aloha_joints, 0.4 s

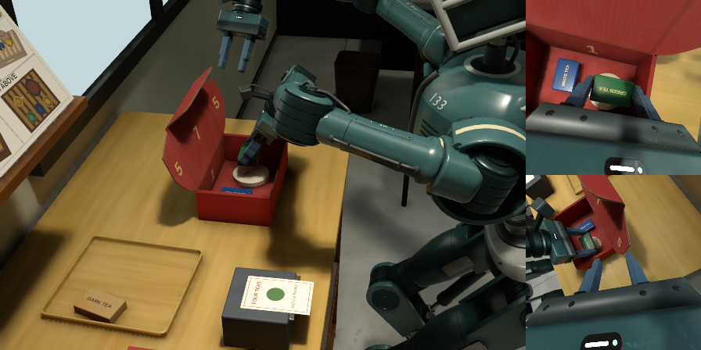R joints 111 44 -98 72 -50 75 -46, 573 -189 1019, 16 59 -79, 96 -29 -3, 42. L joints 108 3 -108 93 -107 73 -85, 511 -53 877, 55 1 -84, 1 -100 -1, 69. Torso joints 268. Base. Camera 220 1124 1644, 18 -80 -57, -98 -20 -3
[1.892, 0.058, -1.893, 1.623, -1.861, 1.273, -1.483, 0.63, 1.930, 0.776, -1.703, 1.259, -0.880, 1.311, -0.794, 0.38, 0.268, 0.000, 0.000, 0.000]

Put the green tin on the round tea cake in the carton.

[1.841, 0.044, -1.937, 1.621, -1.920, 1.240, -1.441, 0.77, 1.930, 0.776, -1.703, 1.259, -0.880, 1.311, -0.795, 0.38, 0.268, 0.000, 0.000, 0.000]
